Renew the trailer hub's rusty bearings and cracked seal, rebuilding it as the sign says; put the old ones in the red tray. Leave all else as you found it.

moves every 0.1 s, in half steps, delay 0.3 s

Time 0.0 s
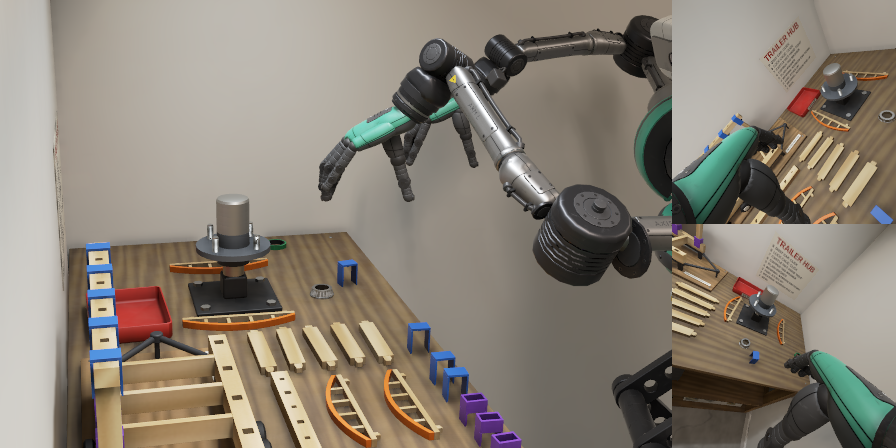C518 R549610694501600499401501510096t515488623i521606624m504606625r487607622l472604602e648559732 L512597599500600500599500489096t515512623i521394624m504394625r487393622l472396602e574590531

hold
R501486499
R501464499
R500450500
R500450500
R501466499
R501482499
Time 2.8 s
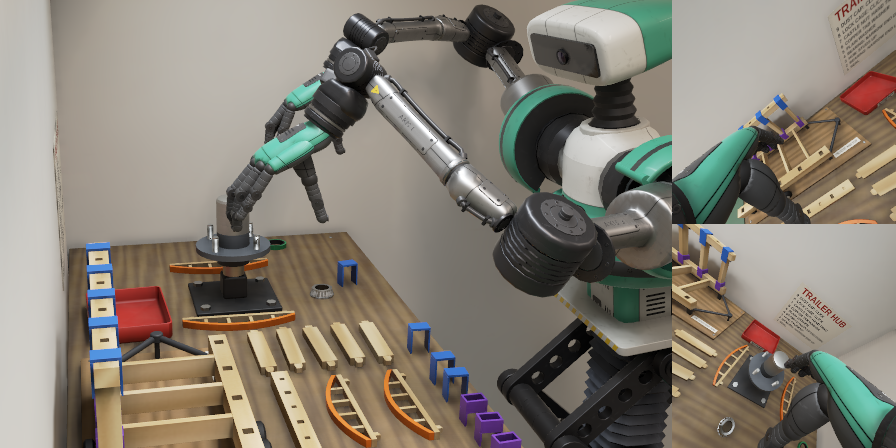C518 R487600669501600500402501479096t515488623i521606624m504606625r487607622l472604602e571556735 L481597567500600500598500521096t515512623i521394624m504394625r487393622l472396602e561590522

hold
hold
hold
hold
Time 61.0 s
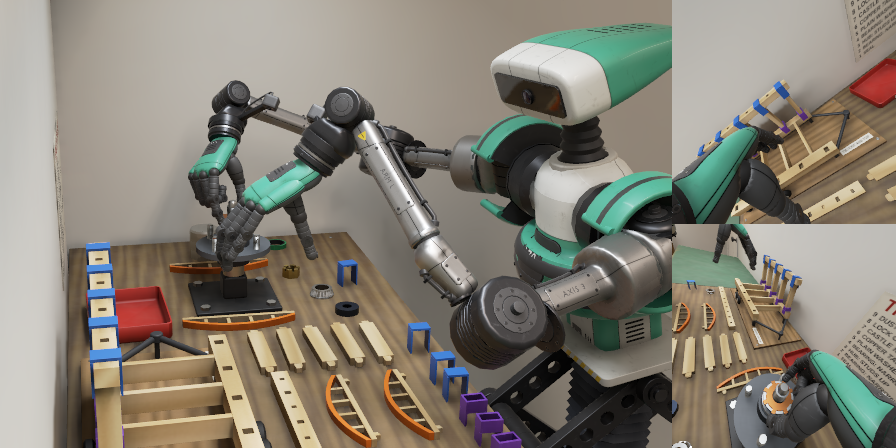C518 R454629663529594482449499414032t515514624i515579625m506544574r490540566l478539560e525612720 L478608561500600500597500526096t515512623i521394624m504394625r487393622l472396602e550618528

Rt500509499i501488499m500500497r500500497l501500497
Rt500510499i501488499
Rt501512498i502487498m500500497r500500497l501500497
R500492500m500500497r500500497l501500497
R500486500i501487498m500500497
Rm500500497r500500497l500500498
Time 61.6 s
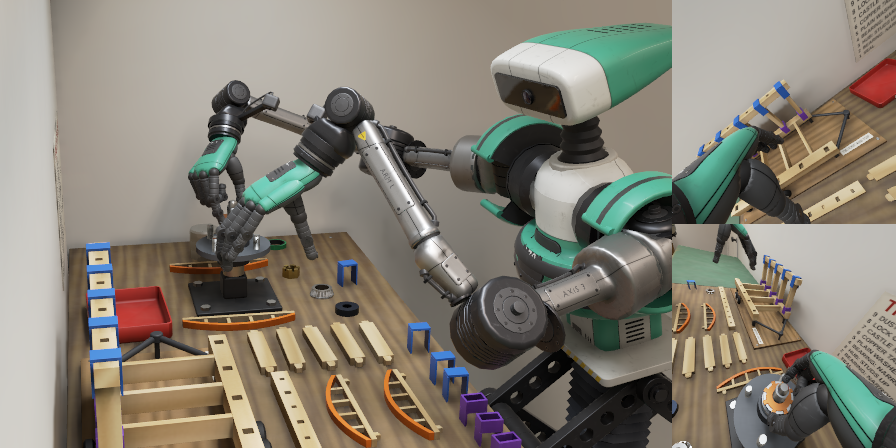C518 R454629663529594482449499414029t515516624i515577625m507544571r490540563l479539557e525612720 L478608561500600500597500526096t515512623i521394624m504394625r487393622l472396602e550618528

R503498500m500500497r500500497l500500498
Rt499503500i500495500m500500497
Rt499501500i500497500r500501498l500501499
Rt500499500i500499500r499502500
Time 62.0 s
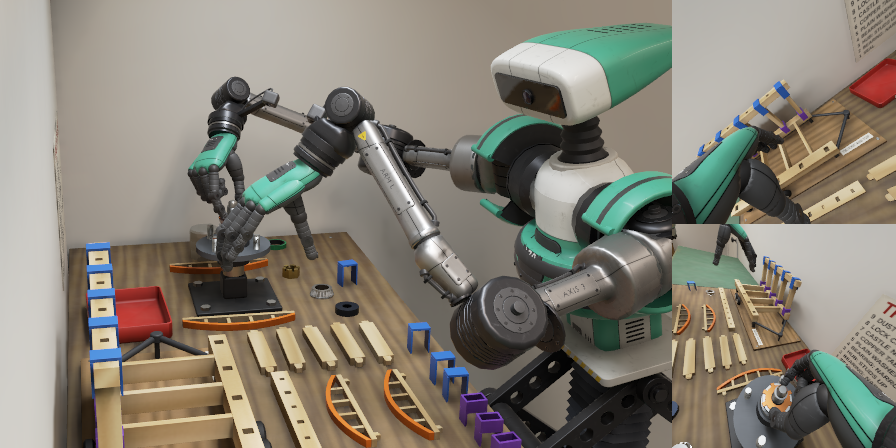C518 R454627663529594482449499414020t516522623i515571625m507544567r490540560l479539554e524612720 L478608561500600500597500526096t515512623i521394624m504394625r487393622l472396602e550618528

Rm500500501l500501501
Rt500498501i500501500m500500503r500500502l500500502
R500504500t500498501m500500504r500500503l500500502
R500510500t500498501m500500504r500499503l500500502
R500510500t500499500i500501500r500500503l501500502
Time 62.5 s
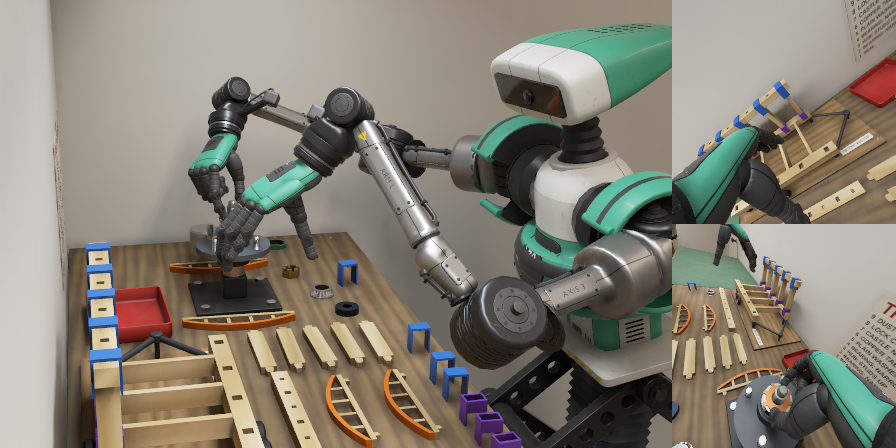C518 R454627663529594482449499414020t515522624i515572625m507544565r490542558l479540553e524612720 L478608561500600500597500526096t515512623i521394624m504394625r487393622l472396602e550618528

Rm500500502
R500510500m500500502r500500502l501499502
hold
hold
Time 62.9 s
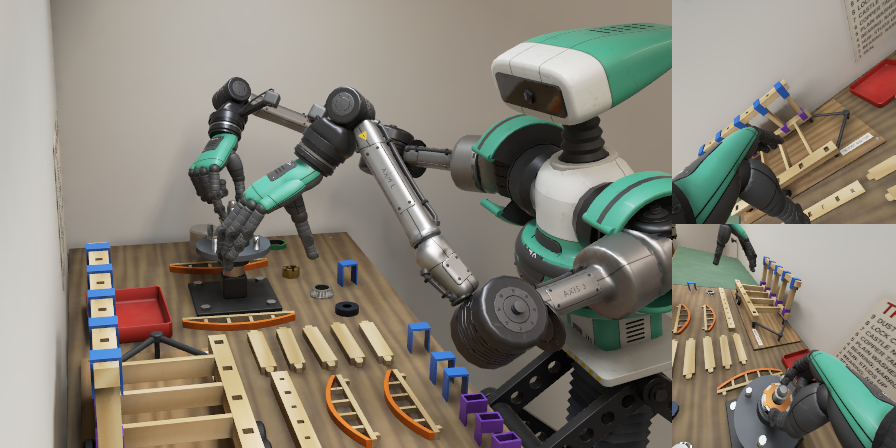C518 R454627663529594482449499414021t516522624i515572625m507544569r490541562l478540555e524612720 L478608561500600500597500526096t515512623i521394624m504394625r487393622l472396602e550618528

R500500500i500501500
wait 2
Rm500500501
hold
R500502500t499499500
